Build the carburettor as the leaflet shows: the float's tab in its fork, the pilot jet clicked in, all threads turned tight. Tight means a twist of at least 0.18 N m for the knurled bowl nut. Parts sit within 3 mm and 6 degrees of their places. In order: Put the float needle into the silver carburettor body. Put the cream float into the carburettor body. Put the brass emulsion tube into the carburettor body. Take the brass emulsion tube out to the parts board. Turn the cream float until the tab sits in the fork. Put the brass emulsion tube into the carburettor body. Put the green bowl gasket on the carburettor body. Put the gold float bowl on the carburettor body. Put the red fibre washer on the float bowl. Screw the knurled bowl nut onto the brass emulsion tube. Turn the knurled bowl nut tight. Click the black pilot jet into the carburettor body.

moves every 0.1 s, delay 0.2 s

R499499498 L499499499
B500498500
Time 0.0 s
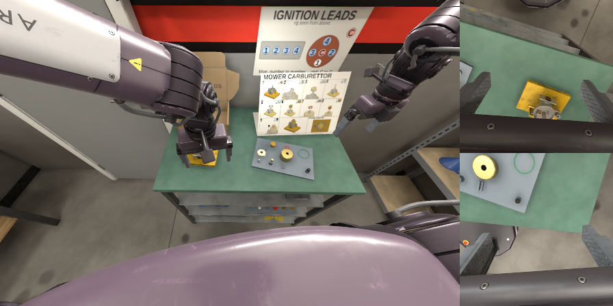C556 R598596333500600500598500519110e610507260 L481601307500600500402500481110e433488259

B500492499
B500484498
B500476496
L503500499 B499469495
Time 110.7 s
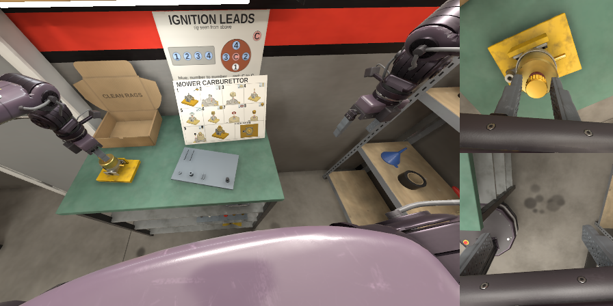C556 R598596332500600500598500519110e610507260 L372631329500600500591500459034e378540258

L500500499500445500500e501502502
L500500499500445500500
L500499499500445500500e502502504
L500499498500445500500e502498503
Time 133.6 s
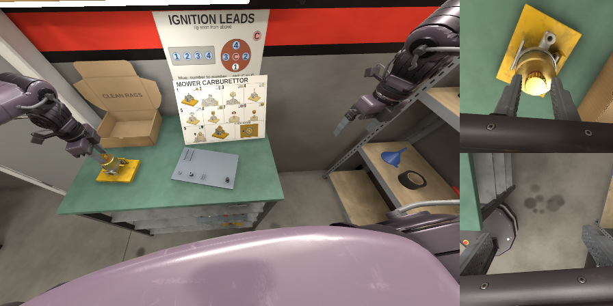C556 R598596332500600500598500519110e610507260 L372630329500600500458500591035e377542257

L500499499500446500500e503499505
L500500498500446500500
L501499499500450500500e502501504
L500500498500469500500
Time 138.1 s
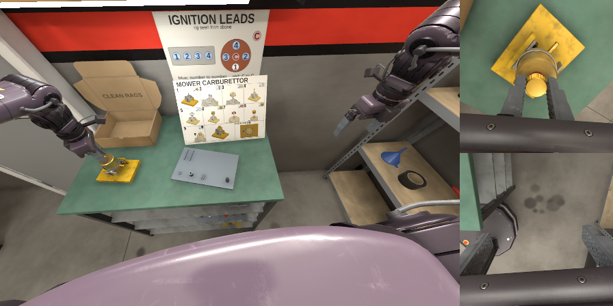C556 R598596332500600500598500519110e610507260 L372631329500600500554500416025e379537259

L500499499500516500500
L500499499501512500500
hold
hold
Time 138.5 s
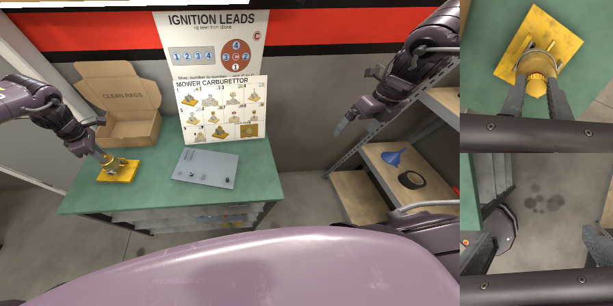C556 R598596332500600500598500519110e610507260 L372631329500600500543500410025e379536259

L500499499500501500500
hold
L500499499500501500510
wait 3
L500499498
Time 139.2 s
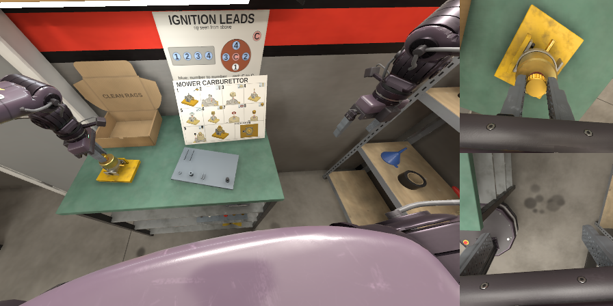C556 R598596332500600500598500519110e610507260 L372631329500600500541500409025e379536259

hold
hold
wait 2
L501489499
L504480498500499500491
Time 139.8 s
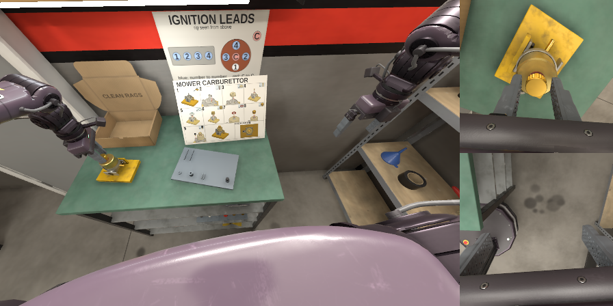C556 R598596332500600500598500519110e610507260 L372631329500600500540500409035e379536259

L520479497500495500500
L538485495500490500500
L549494494500487500500
L553502493500486500500
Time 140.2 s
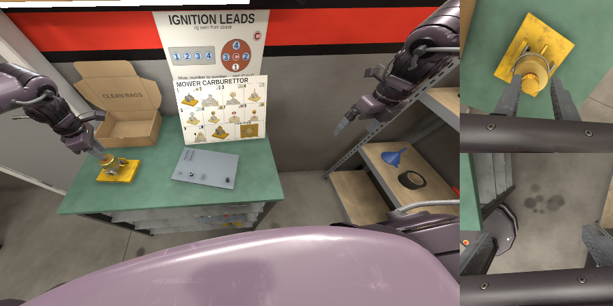C556 R598596332500600500598500519110e611507260 L378624328500600500545500411035e379533257

L553508493500486500500
L552510494500486500500
L553511494500486499500
L553511494500486499500e513503520
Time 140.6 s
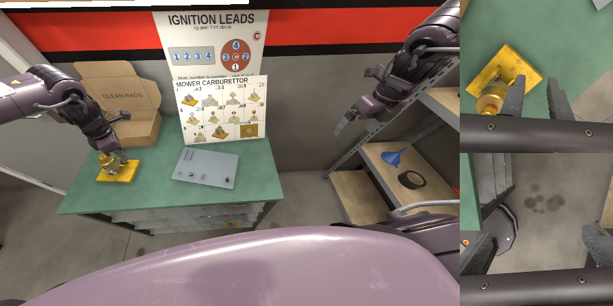C556 R598596333500600500598500519110e610507260 L400625326499600500563501422026e379534258

L552511493500486499500e515501521
L552511493500486500500e518504524
L553511493500486500500
L553512494500486499500
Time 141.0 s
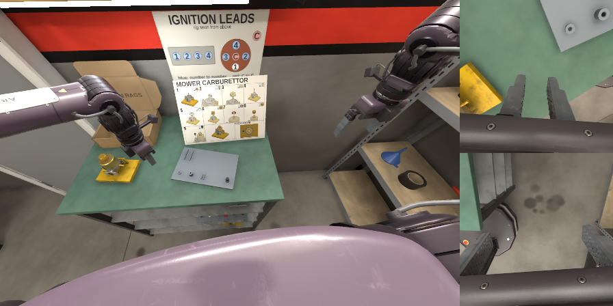C556 R598596332500600500598500519110e610507260 L423630324500600500578500437026e383535265

L552512494500486499500
L551511494500486500500
L552511494500486500500e531509526
L552511494501486499500e538502525
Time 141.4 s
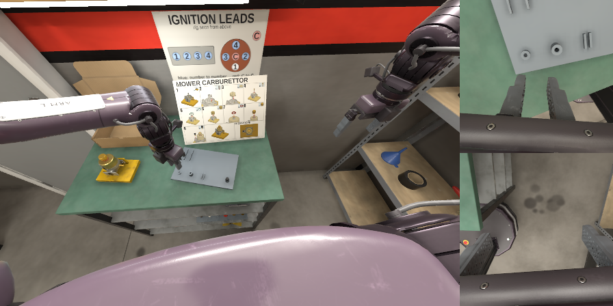C556 R598596332500600500598500519110e610507260 L450636322500600499591500458026e396540279

L552511493501486500500e539502523
L551511493500486500500e540509521
L549511494500486499500
L546510494500487499500
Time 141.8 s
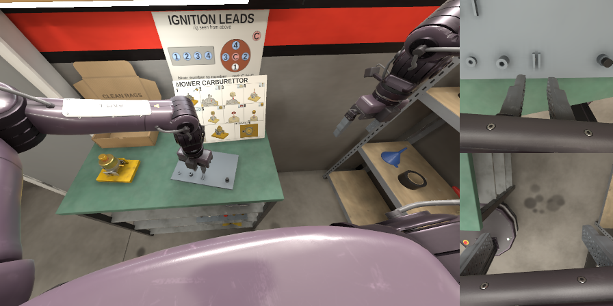C556 R598596332500600500598500519110e610508260 L470641320499600500597501475026e408541287

L539508495501490500500
L531506496501492500500
L522504496500494500500
L514503497500496499500
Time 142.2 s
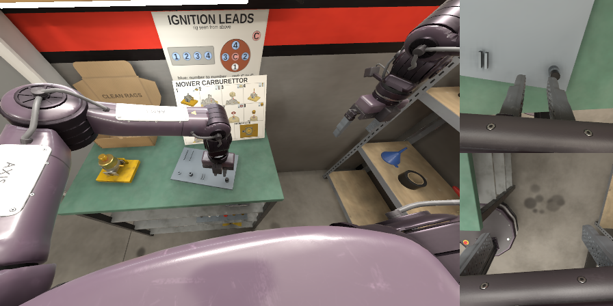C556 R598596332500600500598500519110e609507260 L489645318500600500600500493026e424547294

L507501498
hold
hold
hold
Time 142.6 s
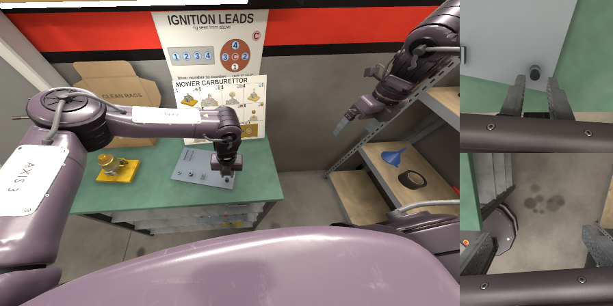C556 R598596332500600500598500519110e609507260 L495646317500600500600500498026e430550295

hold
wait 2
L498499499
hold
hold
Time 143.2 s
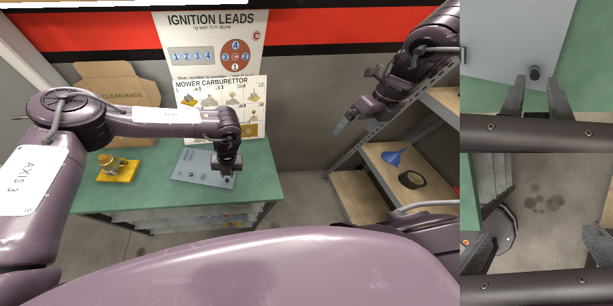C556 R598596332500600500598500519110e609507260 L495646317500600500600500498026e429550295

hold
L499506497
L498512496
L498514497
L499513498500499500500
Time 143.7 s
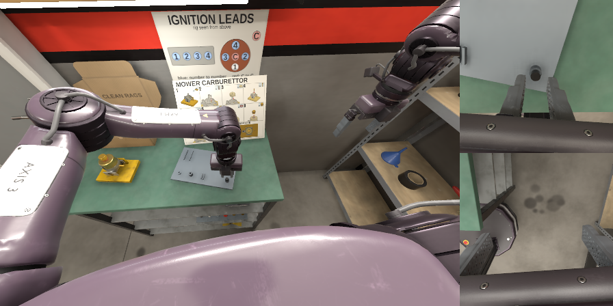C556 R598596332500600500598500519110e609507260 L494647317500600500600500498026e429550295

L499511498
L499508499
L499504499
hold
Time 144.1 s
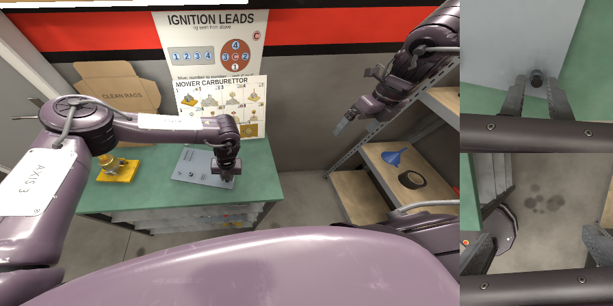C556 R598596332500600500598500519110e610507260 L494653317500600499600500498026e430554295

hold
L499500499501500500474
hold
hold
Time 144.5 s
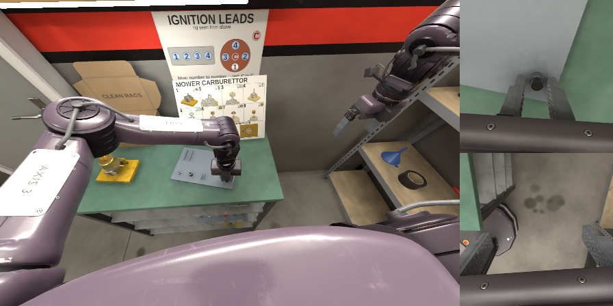C556 R598596332500600500598500519110e609507260 L494654317500600500600500498026e430554295

hold
hold
hold
hold
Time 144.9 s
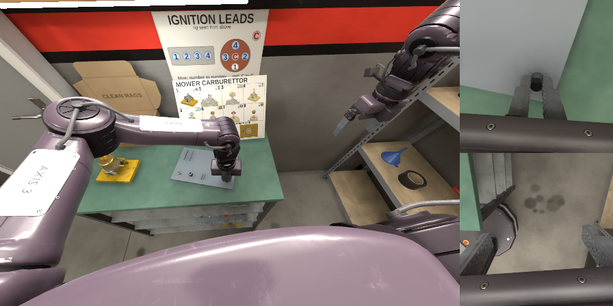C556 R598596332500600500598500519110e609507260 L494655317500600500600500498013e430554295

hold
L499490498
L499479499
L496468499500499500500e497474499
L489464499499496500500e494467497
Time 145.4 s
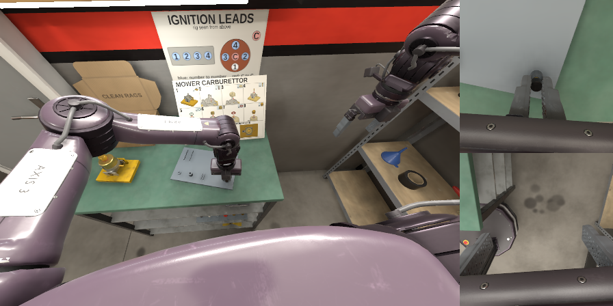C556 R598596332500600500598500519110e609507260 L494652317500600500600500498013e430554295

L474470501499490500500e481477494
L460480503500485500500e469482490
L452487504500482500500e466482487
L450491503500481500500e466488485
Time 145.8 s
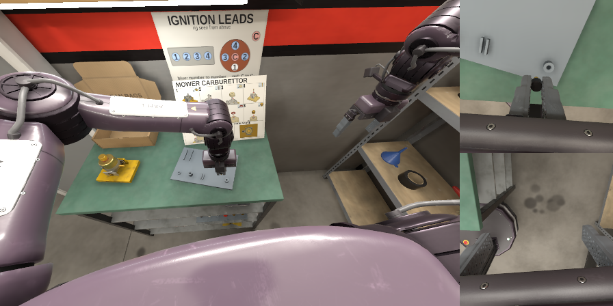C556 R598597332500600500598500519110e609507260 L484638318500600500599500512013e420541292

L451492503500481500500
L453492503500482500500
L452492503500482501500
L452492503500482501500
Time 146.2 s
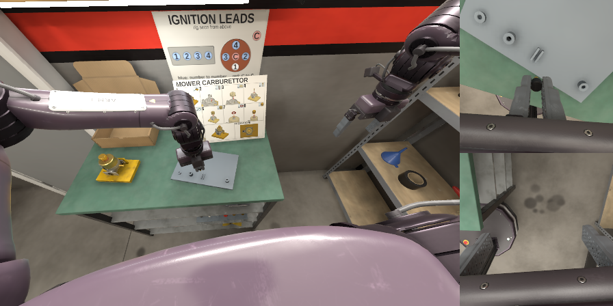C556 R598596332500600500598500519110e610507260 L466635319500600500593499537013e408537286

L452492503500481500500
L451493503500481500500
L451493503500482500500e479497479
L452492503500482500500e483494480
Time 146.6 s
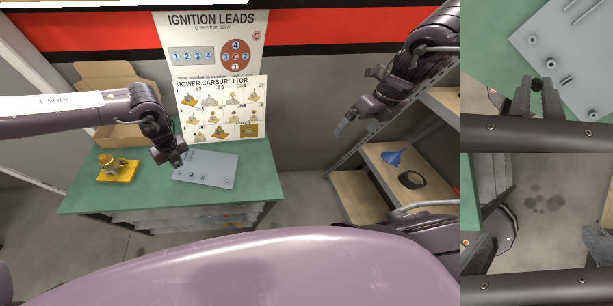C556 R598596332500600500598500519110e610507260 L445631321500600500579500561013e394537277

L452491504500481500500e486491481
L452492504500481500500e488492482
L452492503500482500500
L452492503500481501500
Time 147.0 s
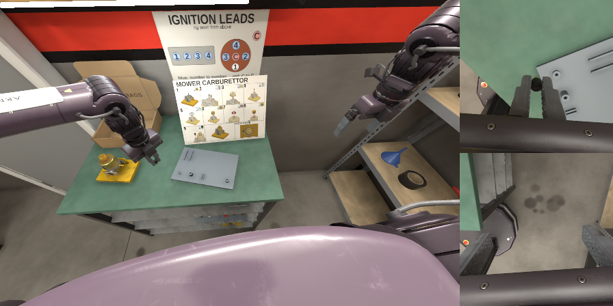C556 R598596332500600500598500519110e610507260 L421628323500600500556500583013e383533264

L452492503500481501500
L452492504500482500500
L452492504500482500500
L452492503500482500500
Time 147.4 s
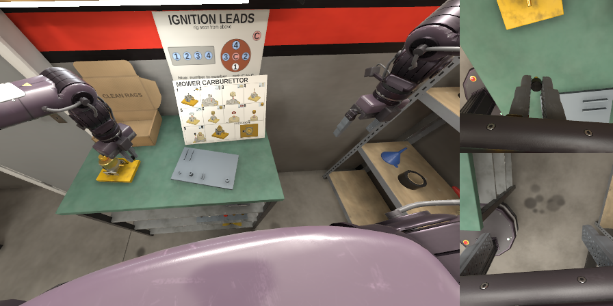C556 R598596332500600500598500519110e610507260 L400624325500600500530500595013e378534257

L449493503500483501500e499499498
L447495504500486501500e501499501
L446497505501492500500e503501506
L448501504500496501500
